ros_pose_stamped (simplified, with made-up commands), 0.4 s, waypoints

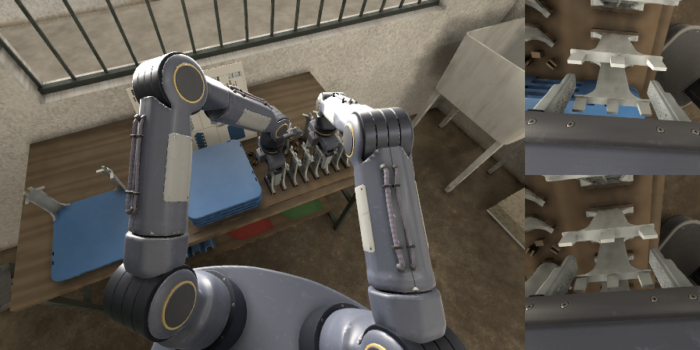R 622 -52 121, -1 0 -100, -82 -57 1, 94. L 519 96 121, 0 0 -100, -83 -56 0, 94. Base. Camera 43 16 834, 53 12 -84, 22 -98 0
right_pose: {position: {x: 0.6218, y: -0.0521, z: 0.1206}, orientation: {x: 0.885, y: -0.466, z: -0.002, w: 0.003}}
right_gripper: {position: 0.0937}
left_pose: {position: {x: 0.5193, y: 0.0962, z: 0.1210}, orientation: {x: -0.884, y: 0.467, z: 0.002, w: 0.000}}
left_gripper: {position: 0.0937}
base: {forward: 0.0000, left: 0.0000, turn_left: 0.000}

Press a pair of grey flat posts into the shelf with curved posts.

right_pose: {position: {x: 0.6222, y: -0.0516, z: 0.1211}, orientation: {x: 0.885, y: -0.466, z: -0.002, w: 0.003}}
right_gripper: {position: 0.0537}
left_pose: {position: {x: 0.5194, y: 0.0961, z: 0.1212}, orientation: {x: -0.884, y: 0.467, z: 0.001, w: 0.000}}
left_gripper: {position: 0.0537}
base: {forward: 0.0000, left: -0.0001, turn_left: -0.001}
